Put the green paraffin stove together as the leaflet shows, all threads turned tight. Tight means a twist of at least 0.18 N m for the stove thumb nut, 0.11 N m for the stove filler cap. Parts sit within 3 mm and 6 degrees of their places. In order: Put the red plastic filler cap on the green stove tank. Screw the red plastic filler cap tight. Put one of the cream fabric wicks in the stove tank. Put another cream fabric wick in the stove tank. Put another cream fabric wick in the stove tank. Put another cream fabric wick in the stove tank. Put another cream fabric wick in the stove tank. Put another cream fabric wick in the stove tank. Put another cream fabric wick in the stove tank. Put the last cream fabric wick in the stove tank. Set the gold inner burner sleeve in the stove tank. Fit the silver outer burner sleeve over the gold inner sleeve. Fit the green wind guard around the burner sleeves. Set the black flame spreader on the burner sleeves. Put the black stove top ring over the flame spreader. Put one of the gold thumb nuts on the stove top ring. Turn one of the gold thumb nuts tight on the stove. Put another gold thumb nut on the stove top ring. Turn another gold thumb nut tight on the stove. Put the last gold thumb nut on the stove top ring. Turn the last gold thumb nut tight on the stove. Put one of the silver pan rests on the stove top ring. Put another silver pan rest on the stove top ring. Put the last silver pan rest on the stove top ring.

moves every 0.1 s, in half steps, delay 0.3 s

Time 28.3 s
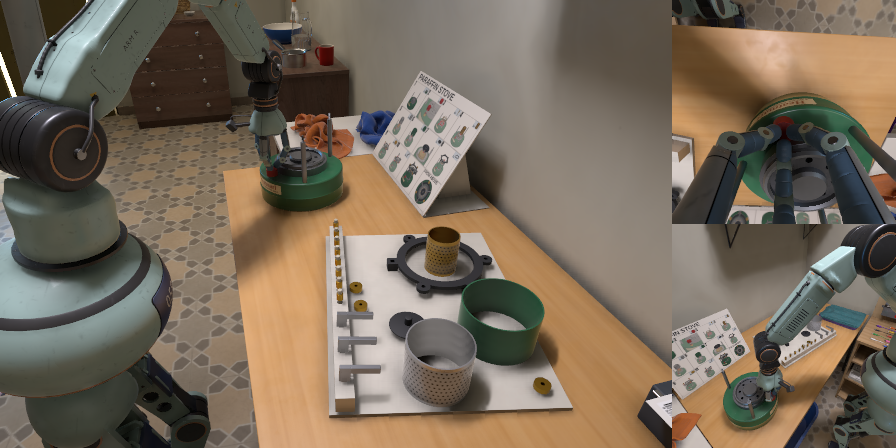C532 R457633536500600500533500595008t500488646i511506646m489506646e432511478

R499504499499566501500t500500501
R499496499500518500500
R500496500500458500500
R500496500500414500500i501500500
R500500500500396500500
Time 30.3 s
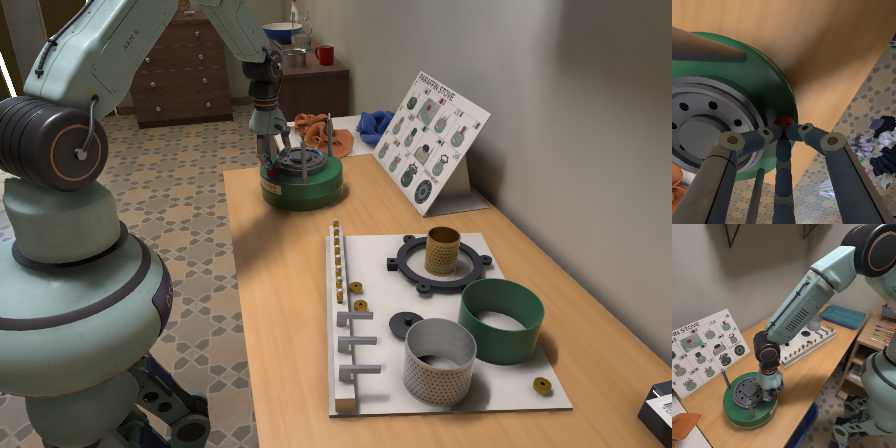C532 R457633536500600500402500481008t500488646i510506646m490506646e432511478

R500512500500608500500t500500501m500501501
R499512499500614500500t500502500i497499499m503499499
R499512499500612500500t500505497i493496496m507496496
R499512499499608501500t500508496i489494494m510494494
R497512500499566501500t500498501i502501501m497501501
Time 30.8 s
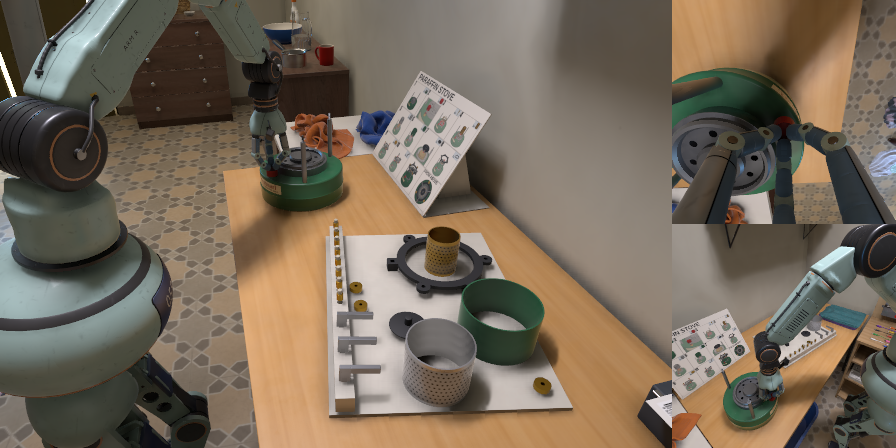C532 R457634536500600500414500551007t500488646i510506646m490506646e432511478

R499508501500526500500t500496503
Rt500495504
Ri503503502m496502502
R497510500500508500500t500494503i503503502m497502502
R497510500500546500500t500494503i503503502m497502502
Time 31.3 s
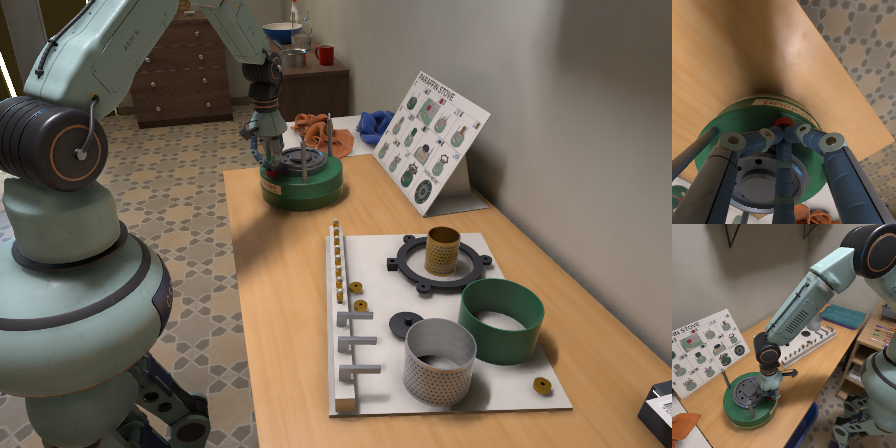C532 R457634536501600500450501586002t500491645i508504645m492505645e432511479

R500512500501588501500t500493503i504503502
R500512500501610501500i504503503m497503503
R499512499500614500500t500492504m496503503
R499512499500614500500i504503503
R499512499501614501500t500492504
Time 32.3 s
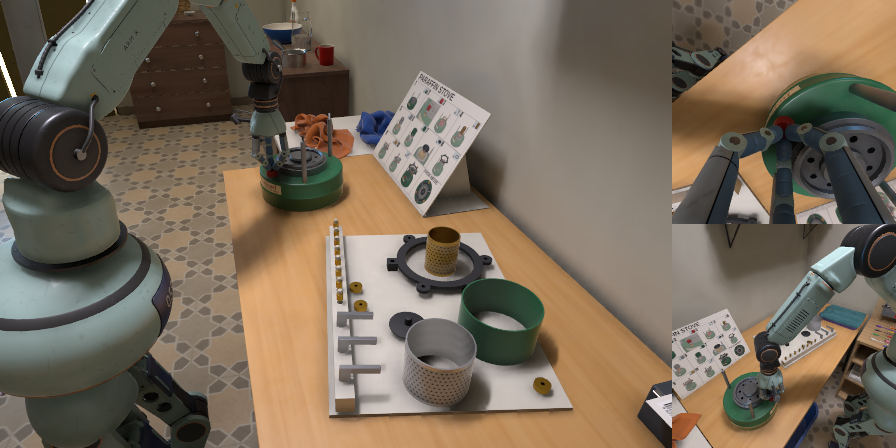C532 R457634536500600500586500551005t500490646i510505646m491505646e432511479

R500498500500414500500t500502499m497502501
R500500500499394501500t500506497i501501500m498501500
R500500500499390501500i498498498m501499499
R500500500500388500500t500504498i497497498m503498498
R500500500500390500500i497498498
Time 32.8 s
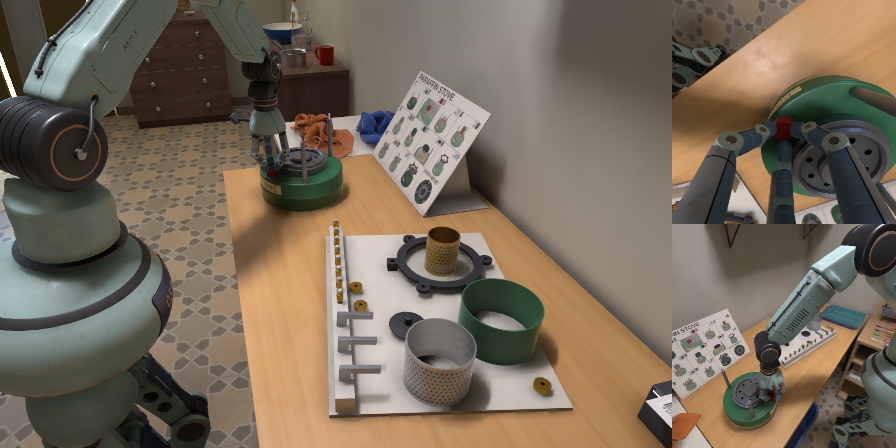C532 R457633536500600500557500582016t500484649i514509649m486508649e432510478

R500500500500388500500
R500500500500390500500
R500500500500390500500
R500500500500392500500
R500502500500392500500
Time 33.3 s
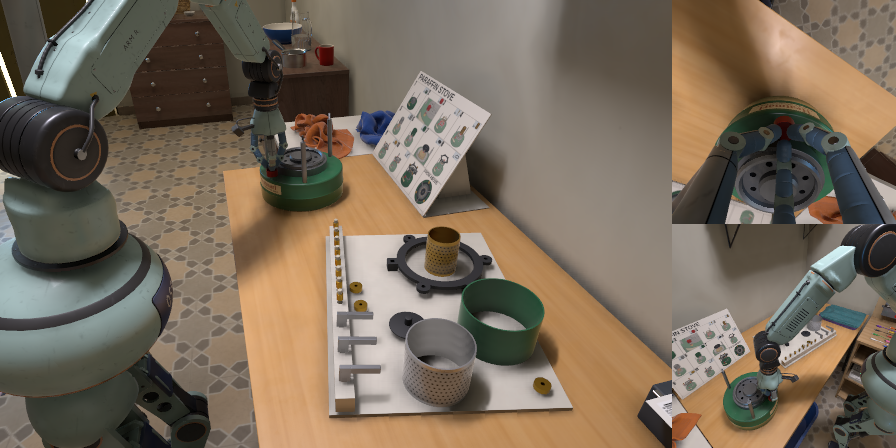C532 R457633536500600500456500590009t500488647i511507646m489507647e432510478

R500502500499390499500
R500500500499388499500
R499500501500398500500
R500508500500436500500
R500516500500486500500
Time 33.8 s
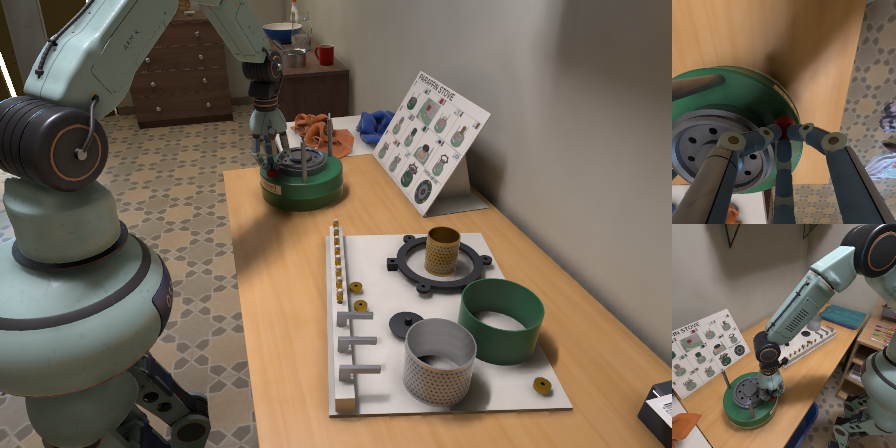C532 R457633536500600499400500508009t500488647i511507646m489507647e432511478

R500514500500542500500
R499514499500588500500m500499500
R499512499500608500500
R499512499499612501500i499500501
R499512499499612501500m500499501
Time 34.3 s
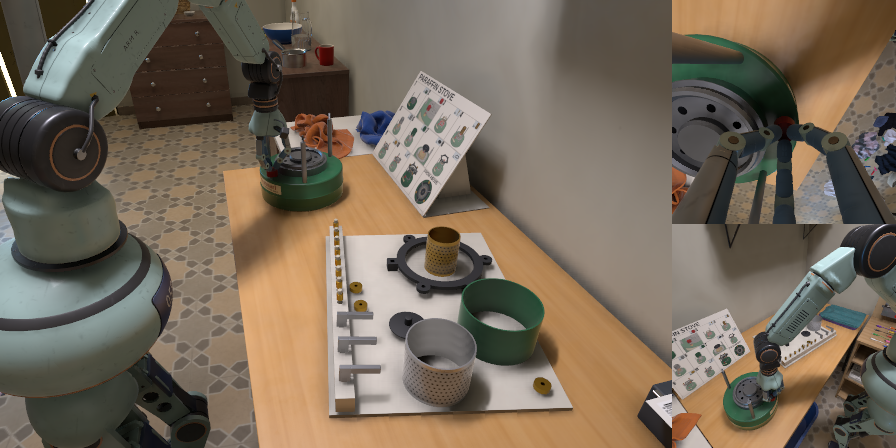C532 R457634536501600500400501503008t500488646i511506646m490507646e432511479

R501512499500616500500
R501512499500612500500t500499501i500501501
R501512499500612500500t500498501
R500512500500614500500i500503501
R500512500500612500500i500504501m497499501
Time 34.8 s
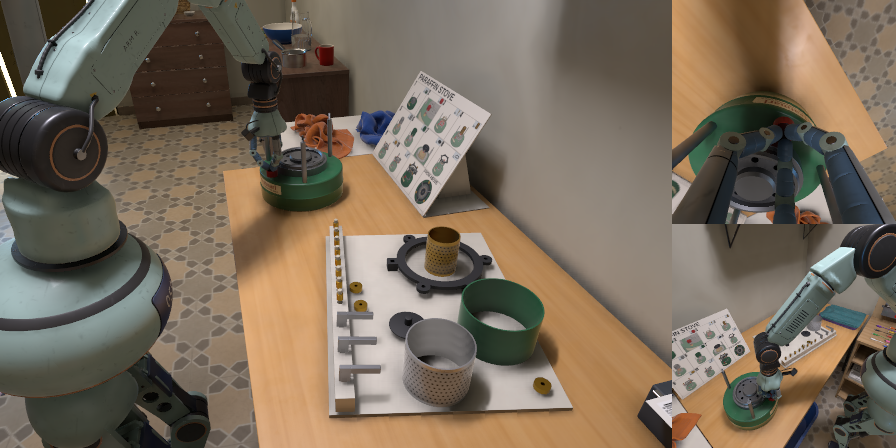C532 R457634536500600500461500592005t500489646i510503646m492507646e432511479

R500512500500614500500t500497502i500505502m496499502
R500512500501614501500i501505502m495498502
R500512500501614501500i501505502
R500514500500608500500t500496502i502505502m494498502
R500514500500568500500i502505502
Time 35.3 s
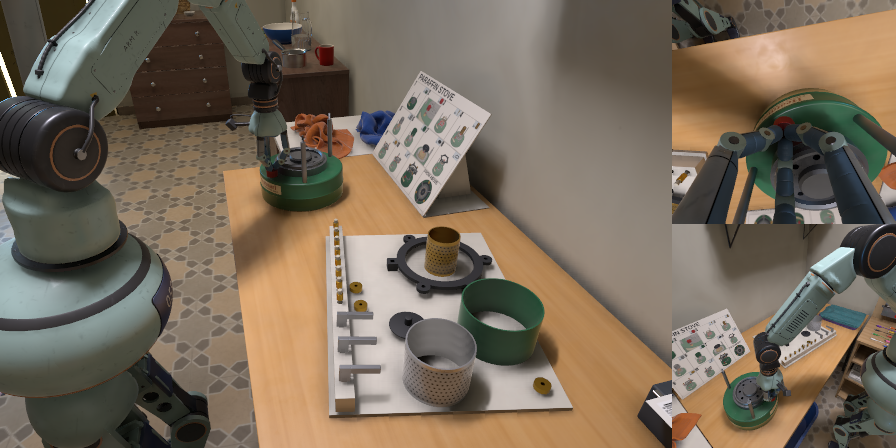C532 R457634536500600500559500581004t500489646i509504646m492506646e432511479

Rt500495502m494499502
Ri503506502
Rm494500502
R497512500t500489502i508509502m488503502
R497504500t500478501i518514501m479508501
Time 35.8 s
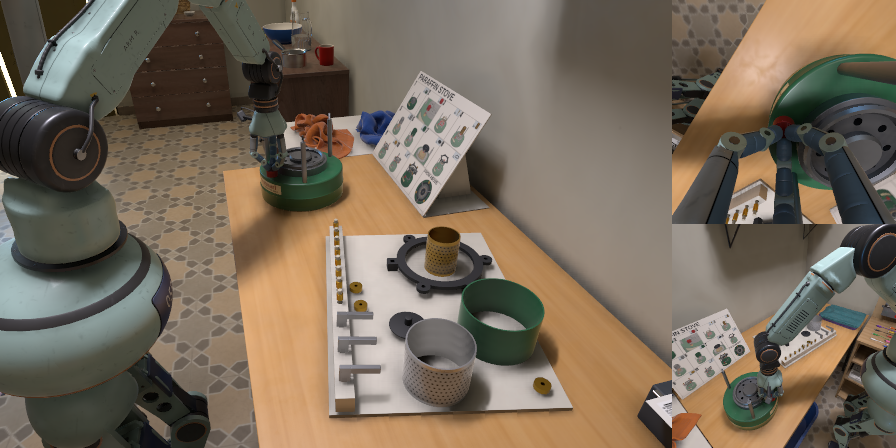C532 R457634536500600500591500542005t500489646i509505646m491505646e432511479

R499498499499498501500t500476501i520514501m477510501
R500496500500476500500t500489500i518510501m480510501
R501496501500452500500t500502500i504500500m499503500
R500500500500440500500t500506500i499497500m506499500
R500502500500442500500t500505500i495495500m509498500
R500500500500464500500i496496500
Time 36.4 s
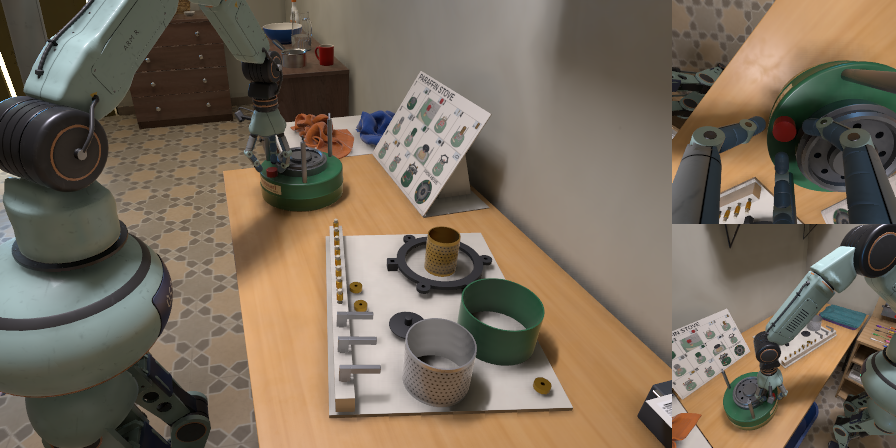C532 R457633536500600500581500559050t500469647i528519647m469515647e432511478

hold
hold
R500500500500500500500
hold
R500502500
R500514500
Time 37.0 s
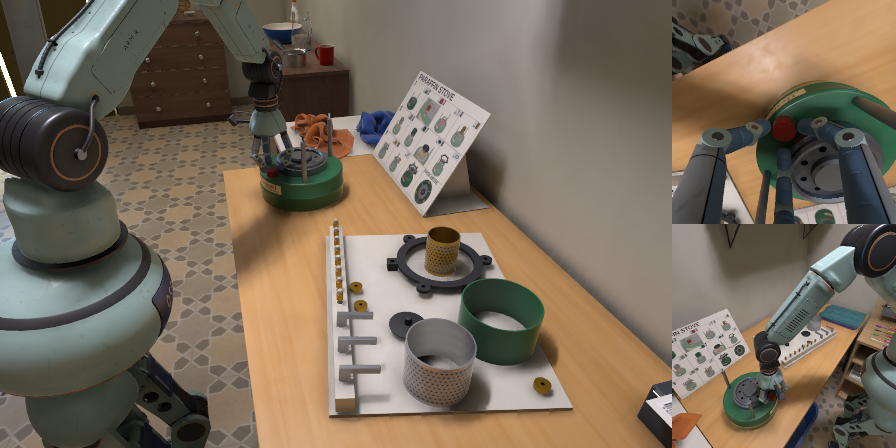C532 R457633536500600500562500578036t500474647i523513647m478513647e432511478

R500524500
R500518500
Rm500502500
hold
Rm499504500
Rt500506500i495497500m504500501
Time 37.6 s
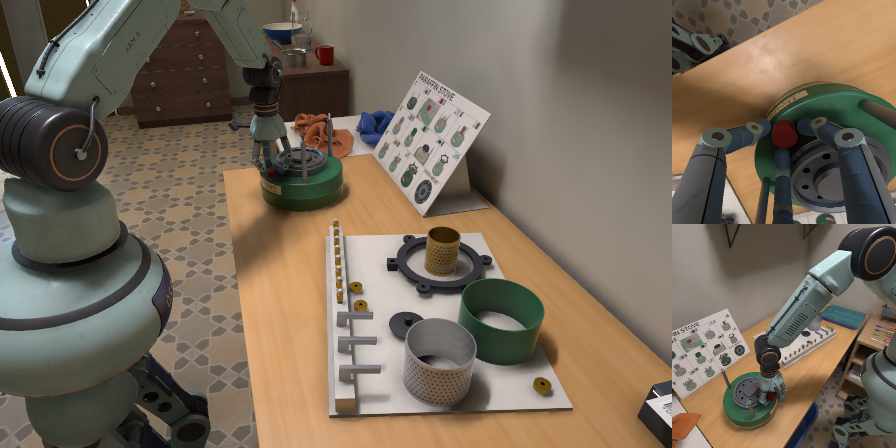C532 R457637536500600500562500578034t500474647i523513647m479510646e432512479

Rm504500501
R500504500t500506500i495497500
Rt500503498i496498498m504499498
Rt500511494i485492492m515493492
Rt500518490i476487485m523488486
Rt500522488i472484481m528485482
Rt500526485i467481475m533483476
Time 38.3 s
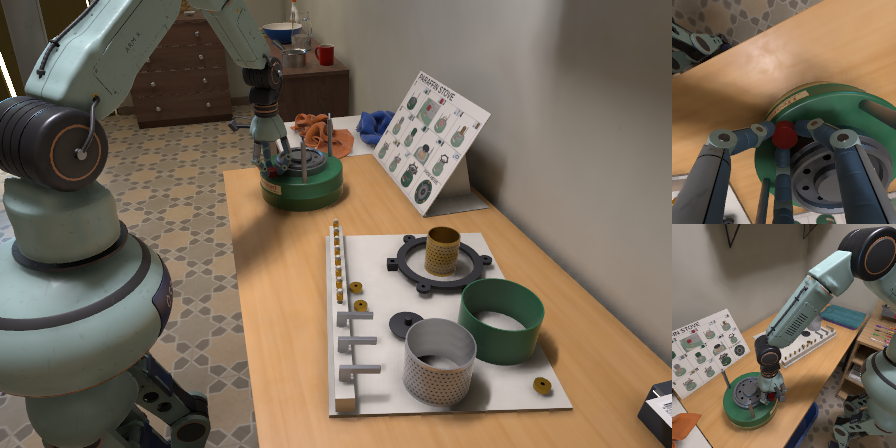C532 R457637536500600500562500578025t500480646i519511647m481509646e433512480

Rt500528483i465480472m535482473
Ri465479472
R499500501500502500500
R500500503500516500500
R501500501500530500500
R500500500500538500500
R499500501500540500500
R499500501500538500500i463482472m532480474
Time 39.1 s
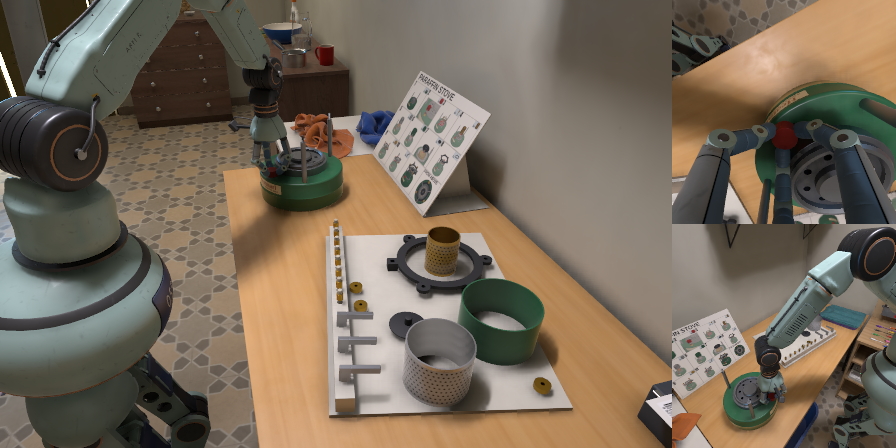C532 R457637536500600500566500575023t500481645i518510646m483509645e433513480

R500500503500536500500
R500500503500524500500i462484472
Rm530479475
hold
hold
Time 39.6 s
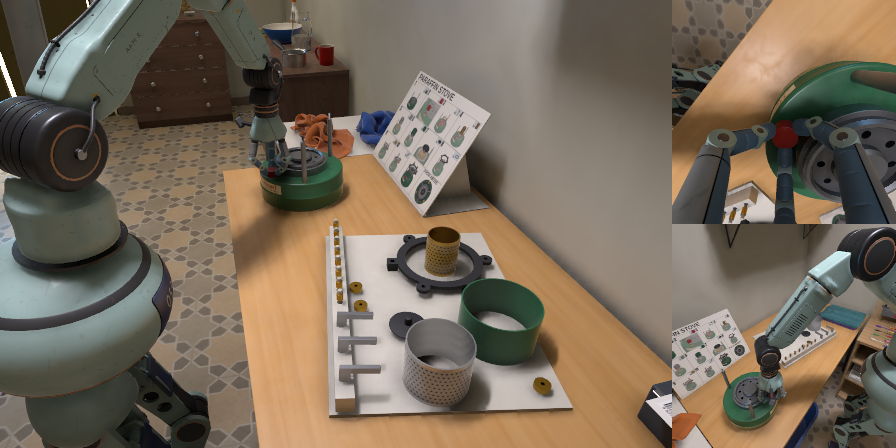C532 R457637536500600499588500547023t500481645i520508646m485510645e433513480

Rt500515493i479491489m517488490
Rt500501500i500499500m501500500
Rt500498500i502501500m499501500
Rt500497500i502502500m497502500
hold
Ri501501500
hold
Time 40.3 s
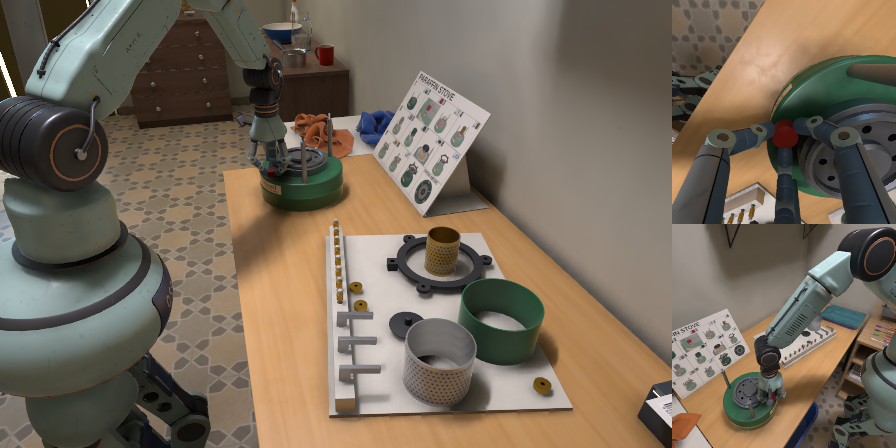C532 R457637536500600499589500545028t500479646i522508646m483511646e433513480

R500500500
hold
Ri501502500
R500500500500486500500
R500500500500464500500
R500500500500448500500i501500500
R500500500500442500500i500499500
R500500500500456500500
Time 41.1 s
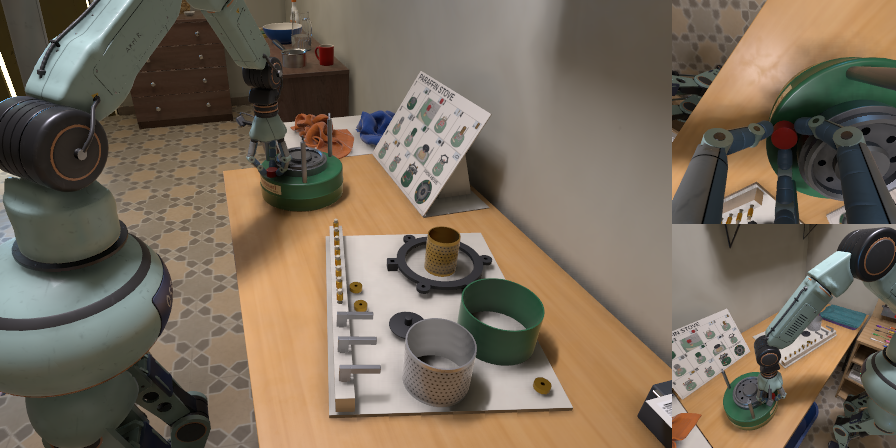C532 R457637536500600500586500552031t500478646i523510646m481512646e432513480

R500500500500480500500
hold
Rm502502500
Rm502503500
hold
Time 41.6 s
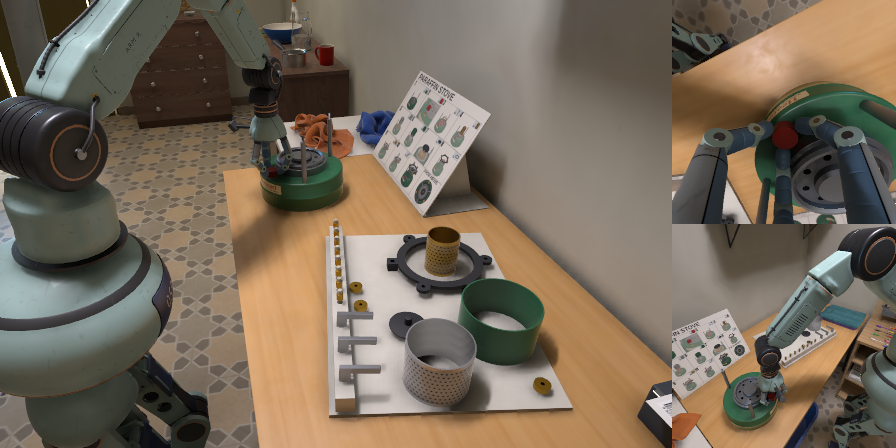C532 R457637536501600500562500579030t500478646i523510646m480510645e432512480

hold
Rt500503501i495501501m499503501
Rm498503501
Rt500504500m498502501
Rt500501500i498500500m500502501
R501502501t500512494i485492492m515493493
Rt500523487i472484481m528486483
Rt500529482i466481473m534482475
Ri466481474
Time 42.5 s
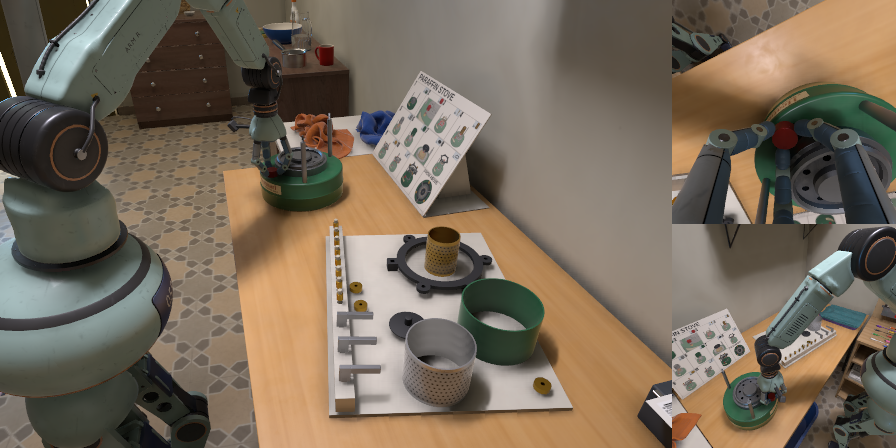C532 R457637536501600500562500578027t500480647i520511647m480510646e432512480

Ri465481473m533482475
Rt500528483m534482475
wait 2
R501500501500510500500
R501500501500524500500
R501500501500534500500
R500500503500540500500i463484473m532481475
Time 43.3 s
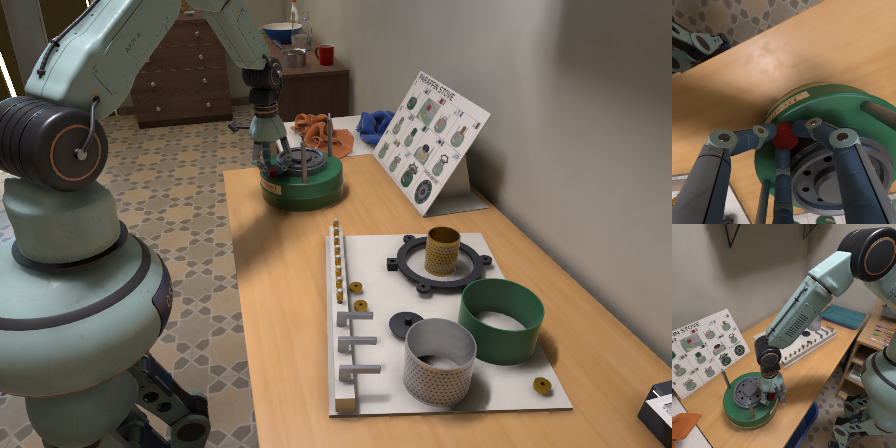C532 R457637536500600500563500578023t500482645i518508645m482509645e432513480

R500498503500542500500
R500498503500540500500i461488473m530478475
R500500503501532499500m528476475
Ri460490473m526474476
hold
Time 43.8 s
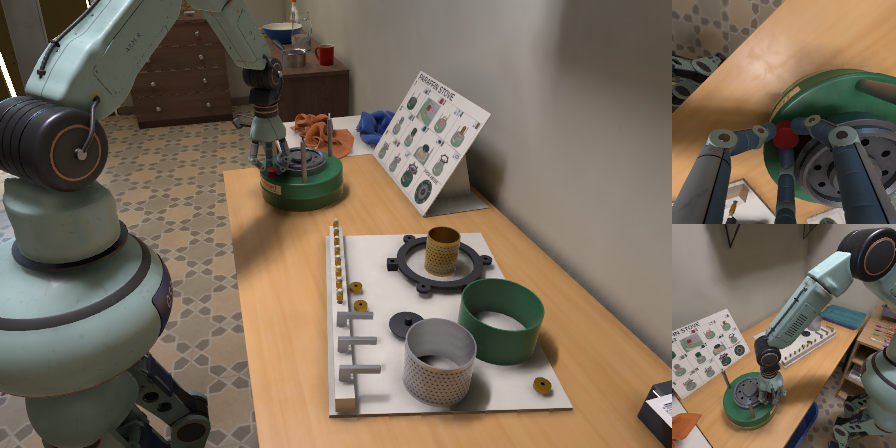C532 R457637536500600499582500557023t500482645i521505645m486513644e433513480

Ri459491474m526473476
hold
Rt500515493i477493489m516487490
Rt500501500i500499500m501500500
Rt500498500i502500500m499501500
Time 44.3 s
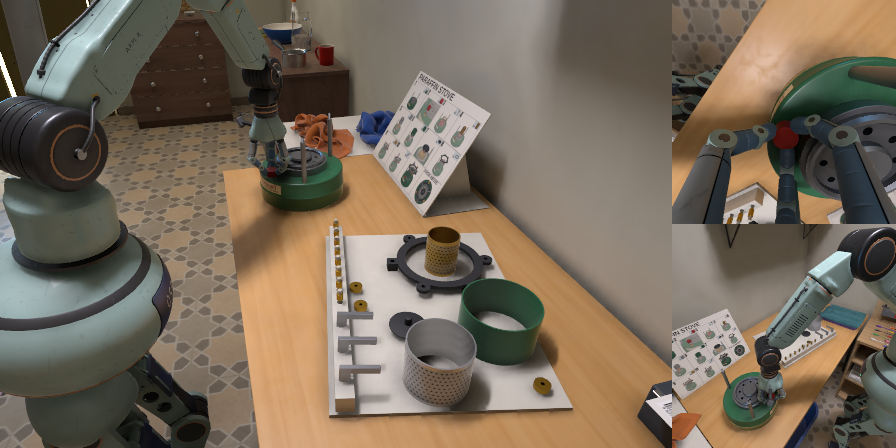C532 R457637536501600499589500546023t500482645i521505645m486512644e432513480

Rt500497500i503502500m497502500
Rt500498499
hold
Rm501500500
hold
Ri499500500
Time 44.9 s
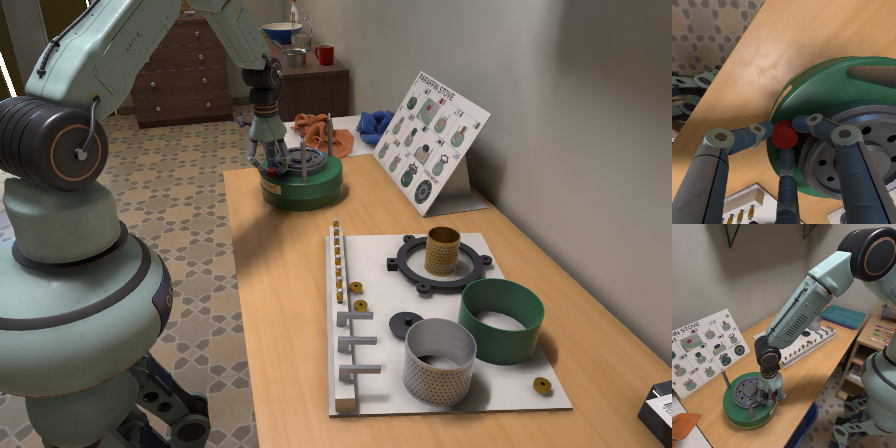C532 R457637536501600500589500545031t500478646i524507646m483515645e432513480

hold
R500500500500488500500
R500500500499464501500
R500498500499448501500
R500500500500444500500
R500500500500456500500
R501500501500478500500
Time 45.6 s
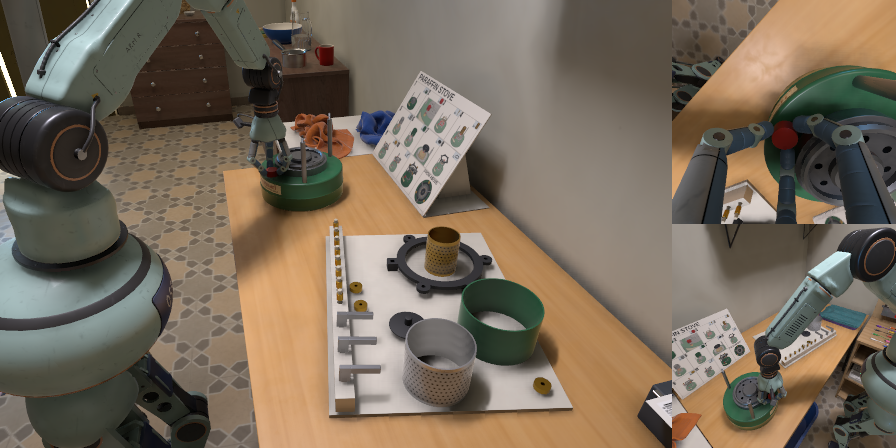C532 R457637536500600499577500564030t500478645i523507646m483515645e432513480

Rm502503499
hold
Ri500499499
Rm503505499
Rm503506500
Rt500502501i494504501m496503502
hold
Rt500503501i499506501m496502502
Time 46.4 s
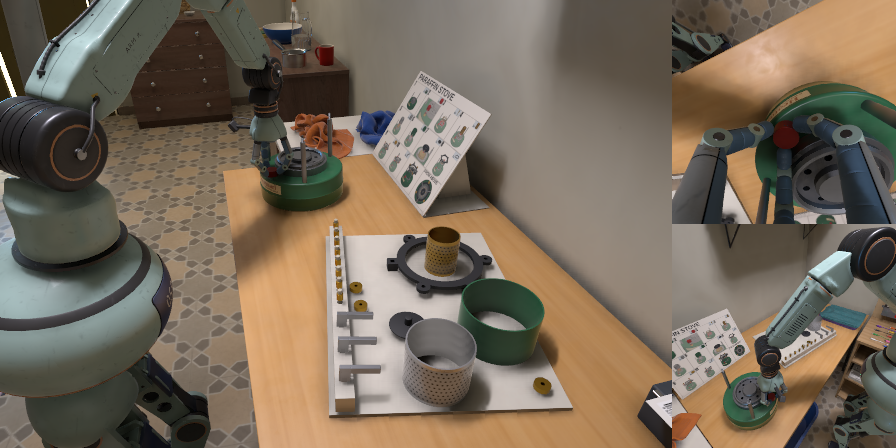C532 R457637536501600499562500578029t500478645i524506645m482511644e432513480

Rt500503498i493499497m504498499
R501502501t500515492i479489488m519490490
Rt500525485i467482477m531483479
Rt500528483i465481474m533482475
hold
Rt500526484
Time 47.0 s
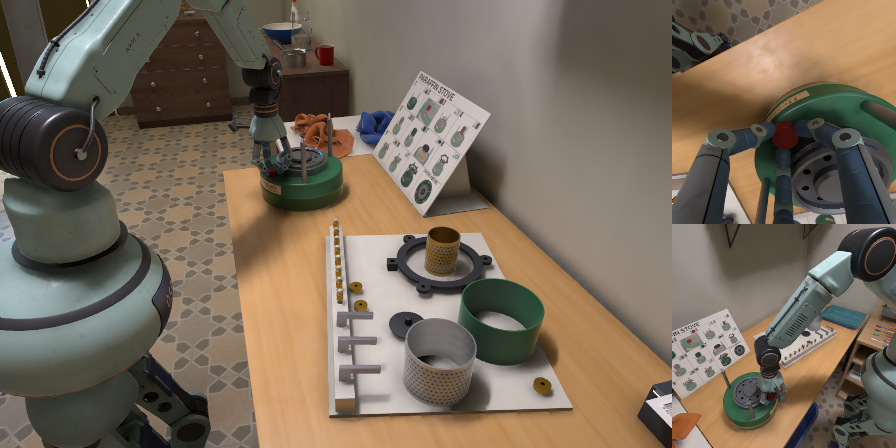C532 R457637536501600499562500579025t500481645i519510645m482509645e432513480

hold
R501500501500510500500m533484475
R501500501500524500500
R501500501500534500500
R501500501501540499500
R500500503501540499500i463485475m531481476
R500498503501540501500i462488474m528479476
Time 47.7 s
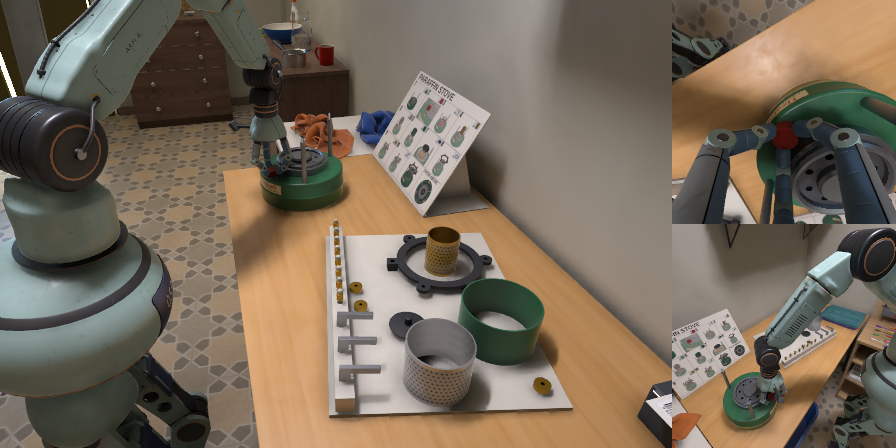C532 R457637536500600499570501571023t500482644i520508645m484510644e433513480

R500498503500532500500i460490474m527478477
R500498503500516500500i459492474m525477478
Ri458493474m523475478
Ri457494473m523474477
hold
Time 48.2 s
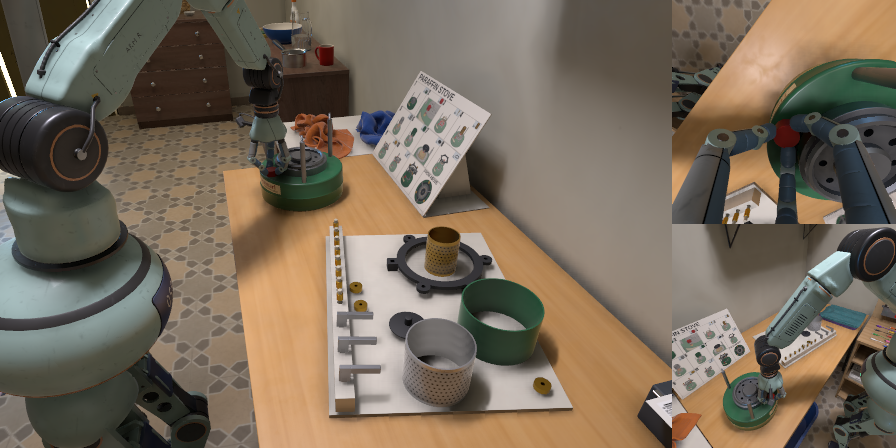C532 R457637536500600499589500546023t500482644i523503645m488513643e433513480

Rt500514493i475497489m514488490
Rt500501500i500499500m501500500
Rt500498500i502501500m499501500
Rt500498500i502501500m498500500
hold
Rm499500500
hold
Rt500501499
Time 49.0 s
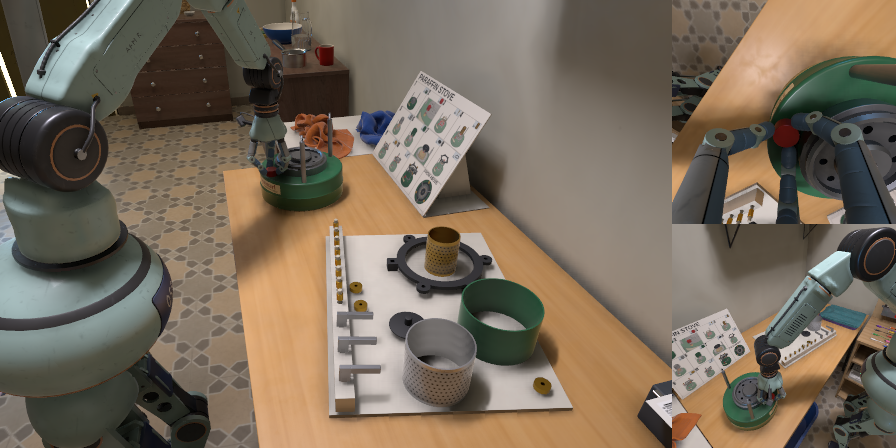C532 R457637536500600500589500545029t500479645i526504645m486514644e433513480

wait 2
R500494500
R500482500
R500474500
R500472500t500499500i499502500m498500500
R500480500t500497502i498505501m495499502
Rt500496502i498507501m494499502
R500498500i498506501m495499502
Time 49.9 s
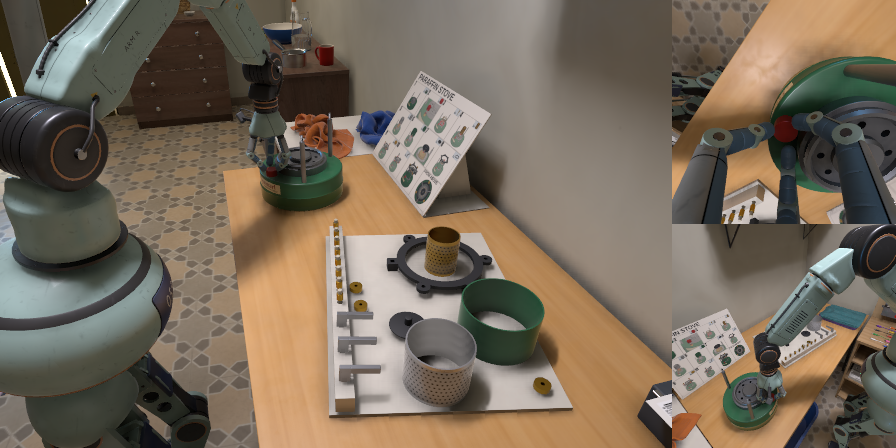C532 R457633536500600500589500545029t500479644i525504645m485515644e432510478

Rt500498500m496499501
Rt500498500i500502500
R501488499t500504500i495499500m503497500
R501468499t500504500
R506444494m504498500
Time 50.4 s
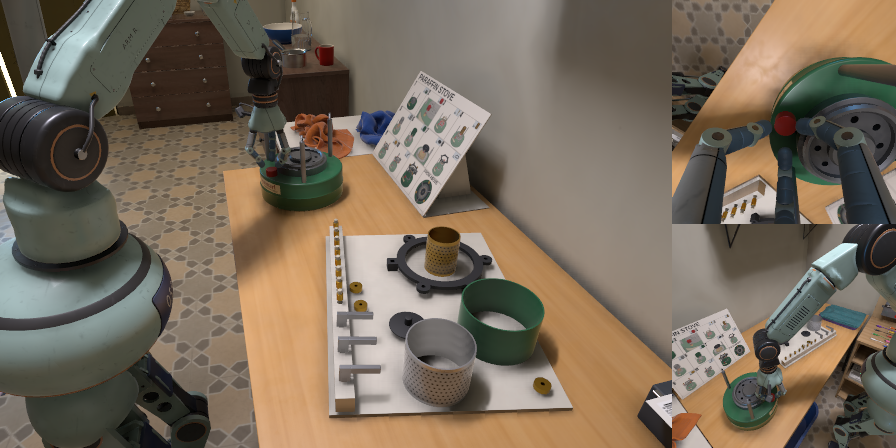C532 R457631536500600500589500545034t500475646i522512646m479513646e432509478

R511424486t500502500i496498499m503498499
R524418470500502500500t500511496i486492493m514492493
R542426452t500504499i494497498m505497498
R556444437t500511495i486492493m514492493
R564466426500502500500t500495503i507504504m493504504
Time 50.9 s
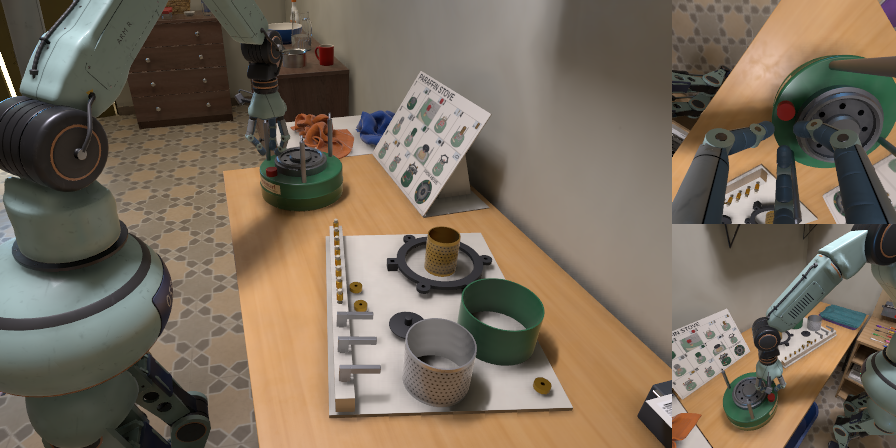C532 R458620535500600500589500545025t500479646i518510646m482510646e430503472

R567482423
R569488422499502499500
R569494419497502500500
R569496419
R567506423499502499500
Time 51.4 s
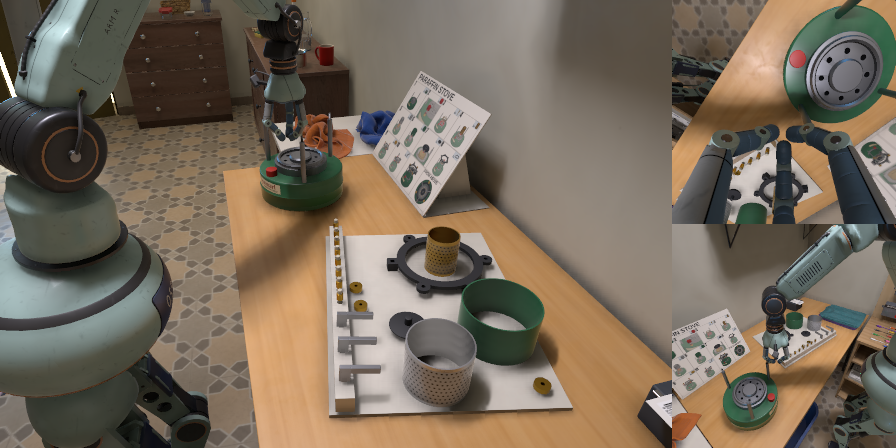C532 R475606515500600501590500543018t500482646i514508646m486508645e434493456

R567522423499502499500
R559546432500502500500
R548568446
R535582464
R521588479
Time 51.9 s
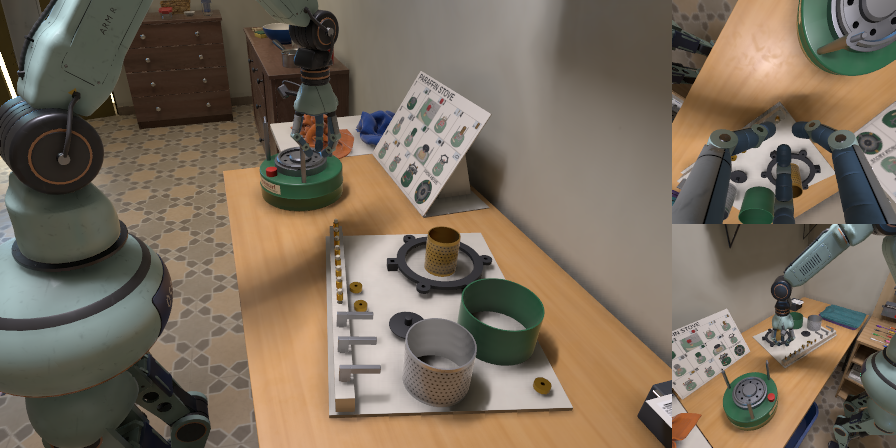C532 R493609493500600500591500542023t500480647i517510647m483510646e443493447

R510578490
R503558497
R500534500
R499516499
hold
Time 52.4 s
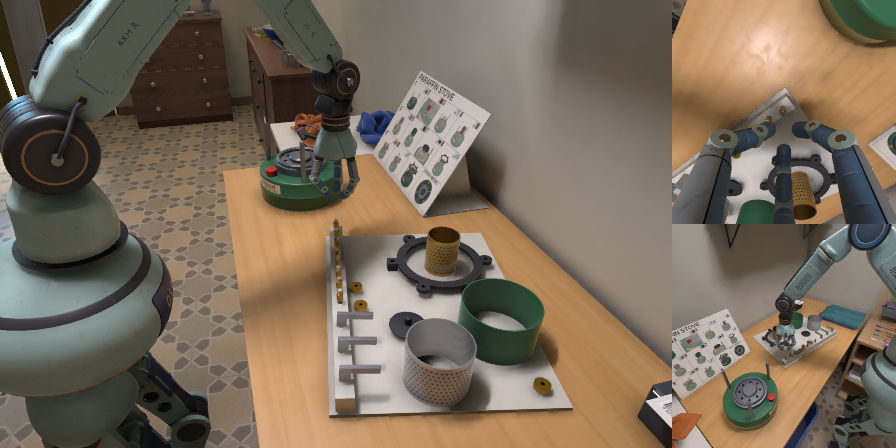C532 R499630486499600500591501542023t500480647i517510647m483510646e453503451

hold
hold
R497516500
R496532499
R499548499
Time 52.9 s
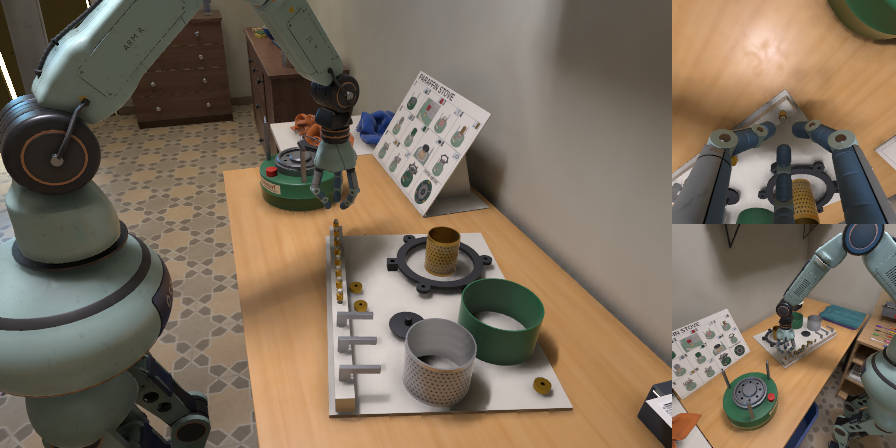C532 R499633486500600500591500542023t500480647i517510647m483510646e454504452

R500554500
R500548500500502500500
R500534500
R500518500
hold
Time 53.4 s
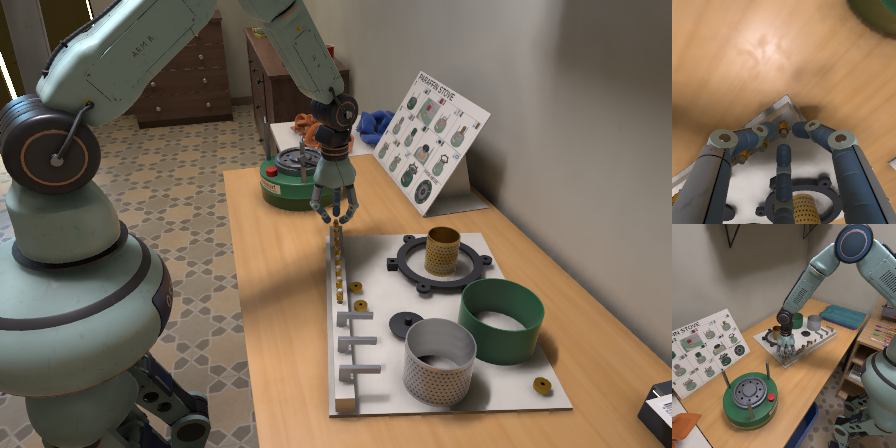C532 R499644485500600500591500541023t500480647i517510647m483510646e458510454

hold
Rt500506500i496498500m504498500
hold
Rt500506500i496497500m504498500
Rt500504500i495497500m504498500
Rm504498500
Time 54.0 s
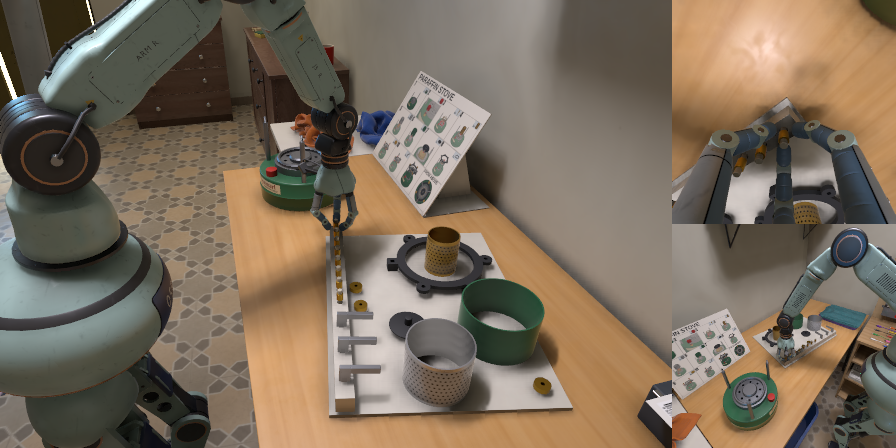C532 R499647485500600500591500541017t500485647i514508647m485508647e459513456

Rt500511495i488493493m512493493
Rt500518489i479488485m521488485
Rt500517490i481489486m519489486
Rt500513493i484492490m516490490
Ri485492491m514490491
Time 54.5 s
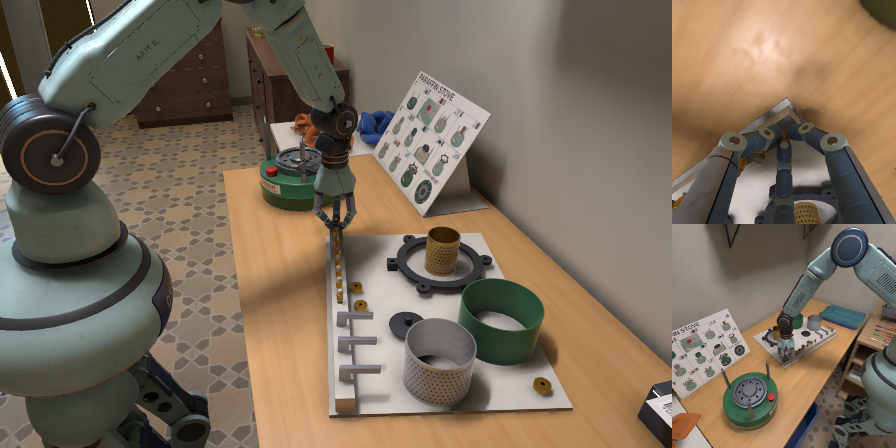C532 R499647485500600500591500541007t500489646i510505646m489507646e459513456

Rt500509495i488494493m511492493
hold
R500496500
R500480500
R500460500
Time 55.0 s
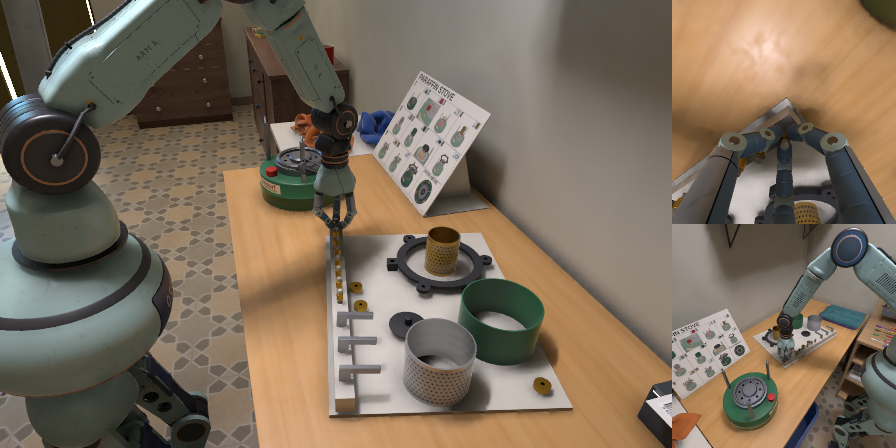C532 R499647485500600500591500541007t500489646i510505646m489507646e459513456

R500440500t500511494i487494492m512491492
R499428501
R496412510500498500500
R493402524500494500500
R489408545500490500500t500513493i485492490m515490490
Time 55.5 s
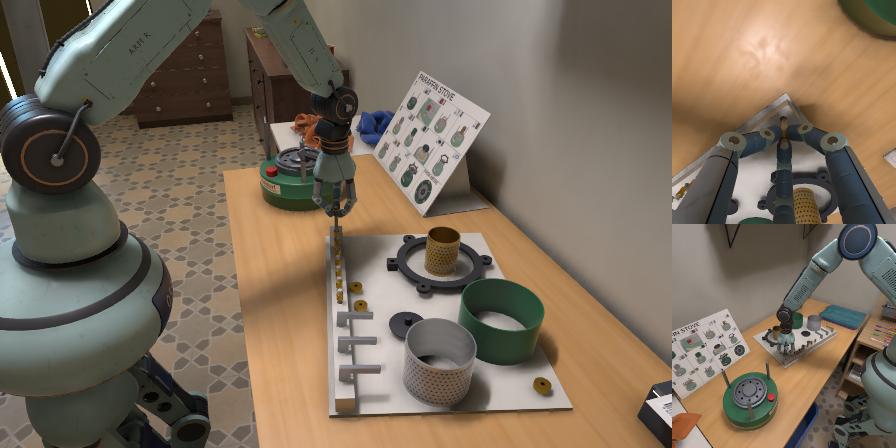C532 R499637486500600500591500541007t500489646i510505646m489507646e456508453

R485418564499488501500t500515492i482491488m518489488
R479438581499486501500t500516490i480490486m520487486
R477454592500484500500
R475468599500482500500t500516491
R475476602500480500500t500515492i481490488m519487487
